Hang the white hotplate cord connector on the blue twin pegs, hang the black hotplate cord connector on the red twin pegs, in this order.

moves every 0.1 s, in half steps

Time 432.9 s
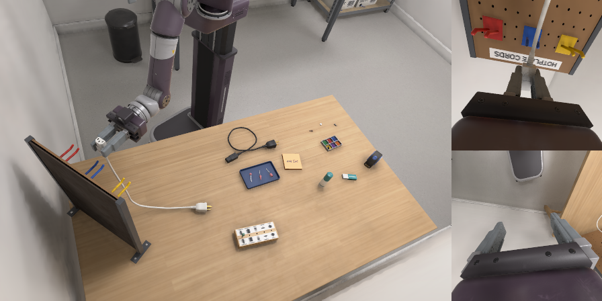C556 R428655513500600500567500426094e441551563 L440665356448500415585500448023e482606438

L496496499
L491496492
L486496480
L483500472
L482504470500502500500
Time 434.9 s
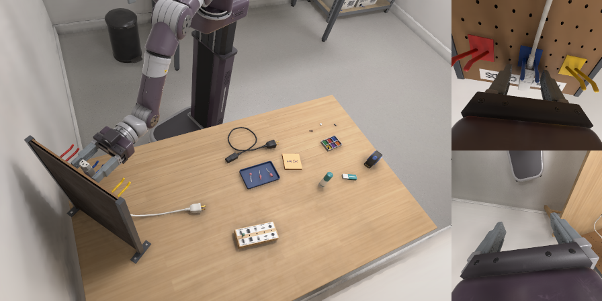C556 R428655513500600500567500426094e441551563 L432673343447500415585500447060e479621435

hold
L506494514
L513496524
L526496542
L534496556
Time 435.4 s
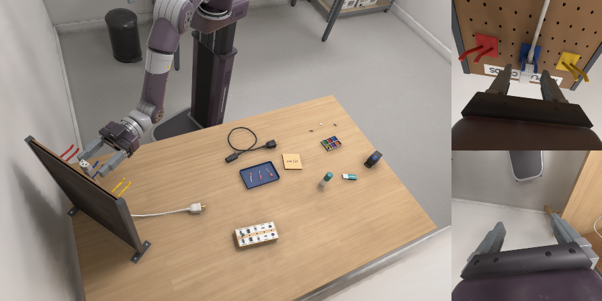C556 R428655513500600500567500426094e441551563 L436672349447500415585500447060e480617436

L538496566
L540498565
L530498549
L518498532
L507496516
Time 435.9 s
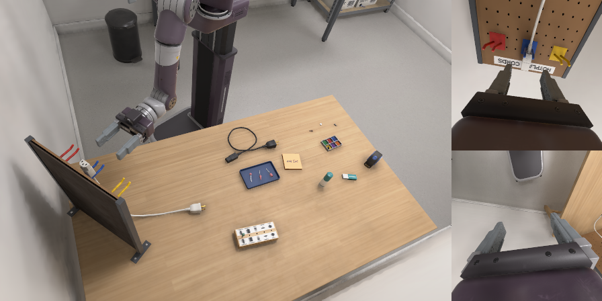C556 R428655513500600500567500426094e441551563 L443672362447500415585500447060e483610437

hold
hold
hold
L509504508503498494500
L518512513506496489500
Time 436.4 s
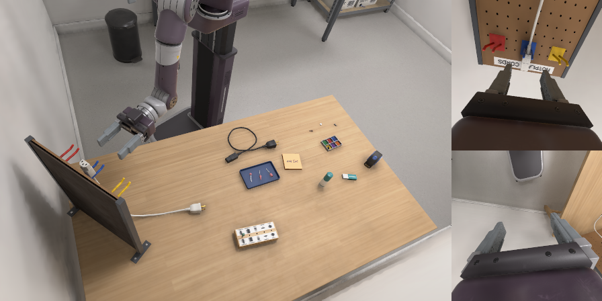C556 R428655513500600500567500426094e441551563 L444673362448503415585499448060e483609438

L535526521513494479500
Re499502499 L551540528520492469500e516466499
L565552537525492460500
L574560542527494456500
L579564545528494455500
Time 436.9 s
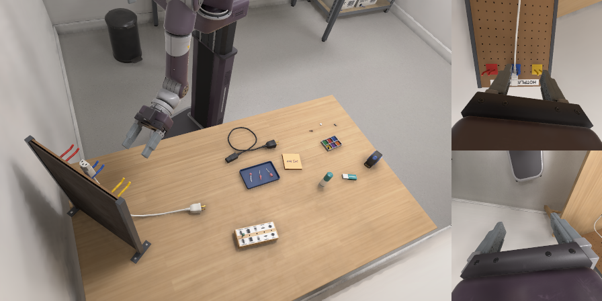C556 R428655513500600500567500426094e441551563 L460686370459534415585481451060e487602438

L585566548531496455500
L586568552531498455500
L589568555532500456497
L595572558535502456500
L596572559538502459500
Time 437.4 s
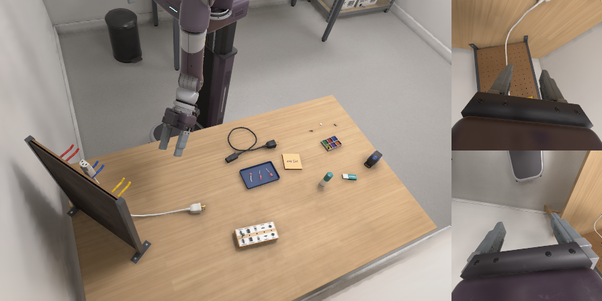C556 R428655513500600500567500426094e441551563 L483705383479569430574465443057e496598438

L598572561539504463500
L601572563541506465500
L601572563541506470500
L598572563542506474500
L598570566542506480500
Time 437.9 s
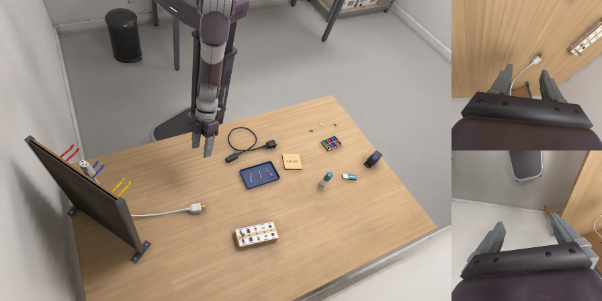C556 R428655513500600500567500426094e441551563 L508725399498592461561470427057e507603435

L589564561538506484500
L558540541525504491500
Re500502500 L523514517e516510487
L506500506e504500490
L528522523511500497500e524520493
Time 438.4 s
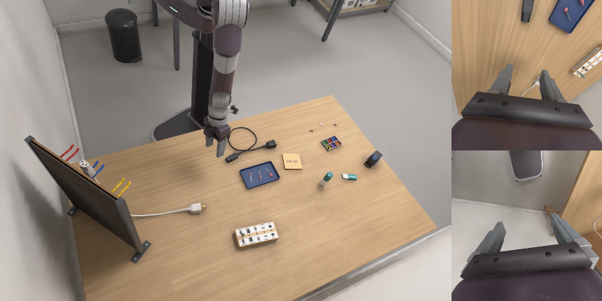C556 R428655513500600500567500426094e441551563 L519732406502597475558479421057e516608432

L564546544524502499500e552540496
L565546542525502500500e557540497
L544528530516500501500
L524516518508500500500
L518512516506500500500
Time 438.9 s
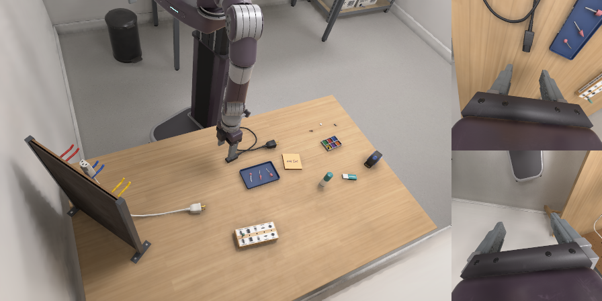C556 R429655513500600500567500426094e441551563 L531742414501600491557492418057e526616431

L518510513506500500500
L523512514507500501500
L523514514508502500500
L523514514508500503500
L523514514507500504500
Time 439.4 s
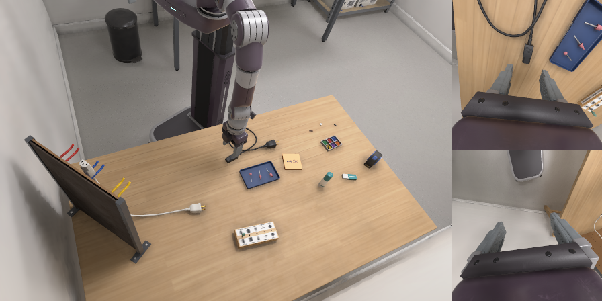C556 R429655513500600500567500426094e441551563 L537746417501600498557498418057e531620432

L516510513
L507504510
L501500504501500499500
hold
hold
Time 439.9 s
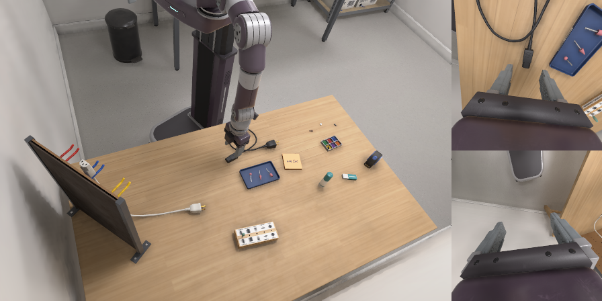C556 R428655513500600500567500426094e441551563 L538747418500600500557500418057e533622432

hold
hold
hold
L499498501
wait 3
L500504503
L501512504
L506524506
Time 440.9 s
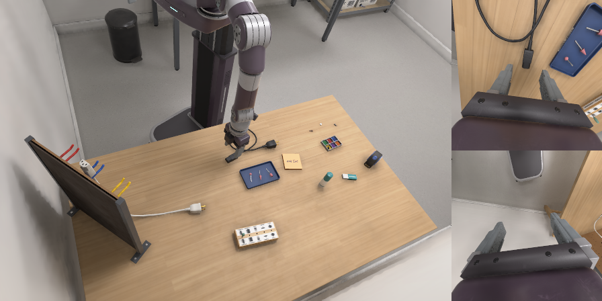C556 R428655513500600500567500426094e441551563 L538748418500600500557500418057e533623432

L507534507499500501496
L506544508
L506546508499500499496
L503544506
L500540503
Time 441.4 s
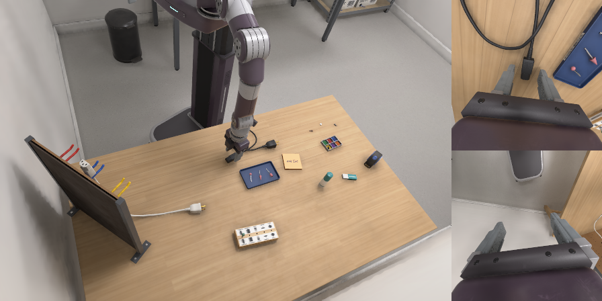C556 R429655513500600500567500426094e441551563 L540760420500600500557500418049e535635433

L499528501
L499518501
hold
hold
hold
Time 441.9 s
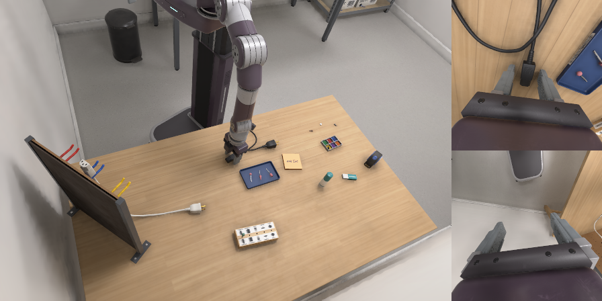C556 R428655513500600500567500426094e441551563 L540765420500600500557500418049e534639433

hold
L501498501500498500460
L501498501500500500460
L500498503500500500463
hold
L499498501
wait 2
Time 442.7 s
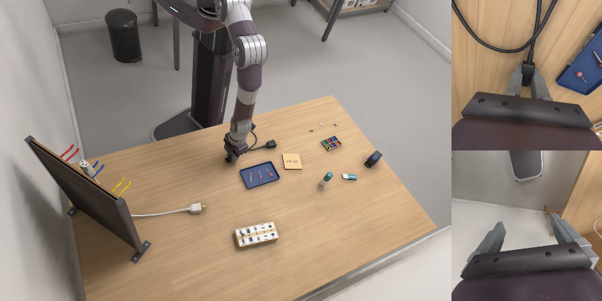C556 R428655513500600500567500426094e441551563 L540765420500600500557500418023e534639433

L500490503
L500478503
L499460501
L499442501
L501422504501496501500
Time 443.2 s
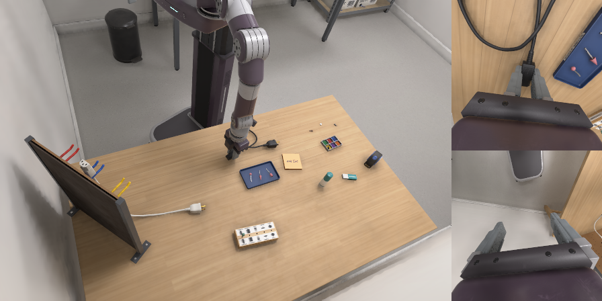C556 R428655513500600500567500426094e441551563 L540757420500600499557499418023e534632433

L504408504501490501500
L506394506503486500500
L506384508503482500500
L506378508500480500500
L506374508499478499500
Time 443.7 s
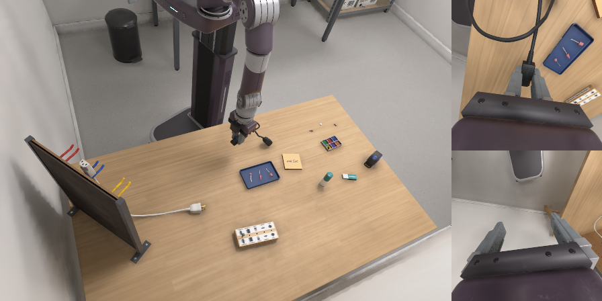C556 R428655513500600500567501426094e441551563 L541730421500600499568499426023e535605436

L507376510497478500500
L509374508496478499500
L507376507492478497500
L509378506489478497500
L509376506487478496500
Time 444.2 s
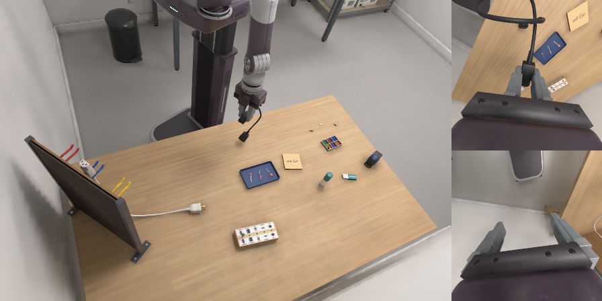C556 R428655513500600500567501426094e441551563 L543697422503600491581493442023e531576452

L510374504483478494500
L510374504480478494500
L508376503477478494500
L510374501475480494500
L510372501473480493500
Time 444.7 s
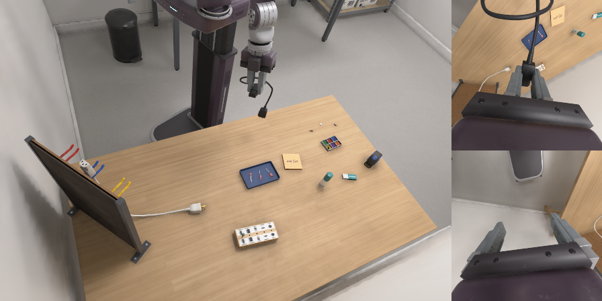C556 R428655513500600500567501426094e441551563 L545665423511596473590479461023e522555477

L510372501472478494500
L510372501469480494500
L507376496467482496500
L499382490466484494500
L484394479465490496500
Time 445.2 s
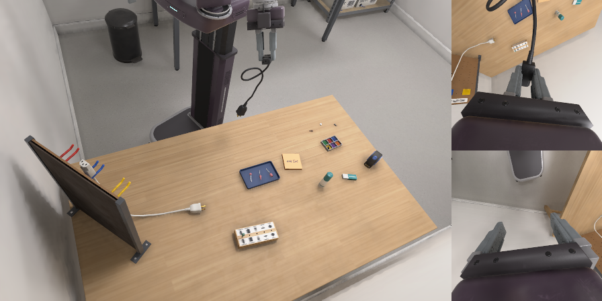C556 R429655513500600500567500426094e441551563 L547633423522584450593467485023e510547504

L470406468463496497500
L450420456463502500500
L433434445463508503500
L416446439462514507500
L405452437462516510500
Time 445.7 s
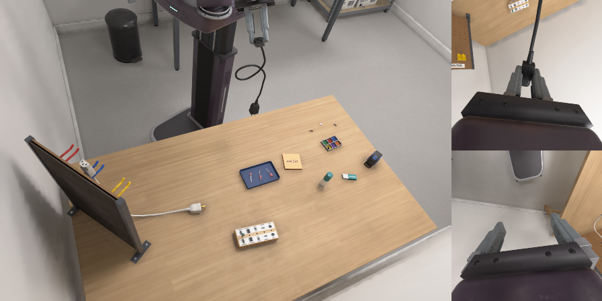C556 R428655514500600500567500426094e441551563 L534614411519563425593464494023e507548514

L397454439462518513500
L391452442462518516500
L390456449465520518500
L390462455466522520500
L399476459469524520500
